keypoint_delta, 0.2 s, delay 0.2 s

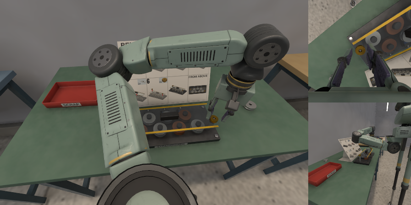R 225 368 266, 0 100 0, -89 0 45, 38. Base. Head -7 49. Camera 495, 0 75 66, 100 0 0

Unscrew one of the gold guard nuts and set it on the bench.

R500503501500499499500499500 B500500500
